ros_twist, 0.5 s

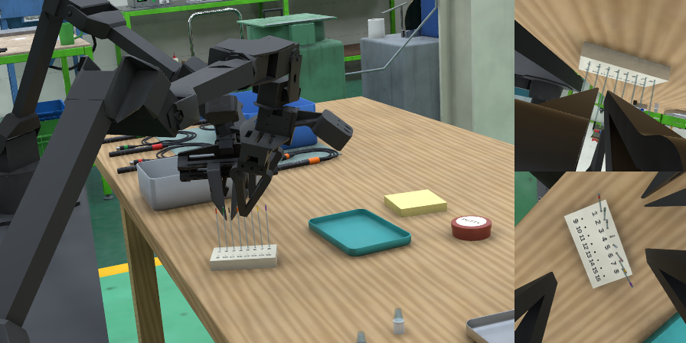R 392 -32 92, -22 14 -97, 40 91 4, 66. L 372 41 58, -21 -82 -53, 97 -25 -1, 6. Camera 176 -1067 424, 21 94 -27, 97 -24 -8

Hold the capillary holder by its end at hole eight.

right_twist: {linear: {x: 0.047, y: -0.016, z: -0.140}, angular: {x: 0.16, y: 0.33, z: 0.22}}
right_gripper: {position: 0.066}
left_twist: {linear: {x: 0.006, y: -0.039, z: -0.021}, angular: {x: 0.01, y: 0.00, z: -0.10}}
left_gripper: {position: 0.006}
